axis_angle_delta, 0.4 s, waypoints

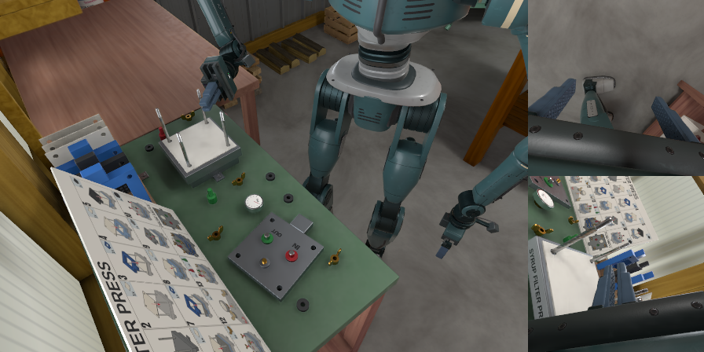R 317 -349 1007, 98 19 -8, 13 -22 97, 6. L 97 328 495, -1 -1 -100, 99 -17 -1, 110. Camera 853 134 1533, -55 -35 -75, -46 88 -7

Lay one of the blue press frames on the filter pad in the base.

right position: 6.9 -1.1 6.5; rotation: 0.74 0.24 -0.63 15.2; gripper: 0.8
left position: 0.0 0.0 0.0
